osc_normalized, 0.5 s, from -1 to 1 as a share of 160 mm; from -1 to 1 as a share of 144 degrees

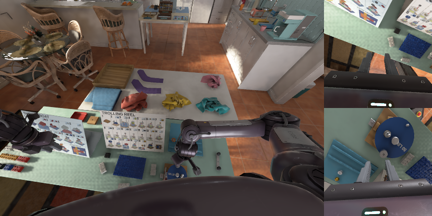R 269 -131 183, 1 0 -100, -44 90 0, 34. L 369 451 322, 0 0 -100, 4 -100 0, 31. Base. Camera 129 -8 853, 60 -9 -79, -15 -99 0

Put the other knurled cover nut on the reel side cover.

[0.326, -0.233, -0.209, 0.001, 0.002, 0.338, 0.37, -0.001, 0.000, 0.000, 0.000, 0.000, 0.000, 0.44, 0.000, 0.000, 0.000]
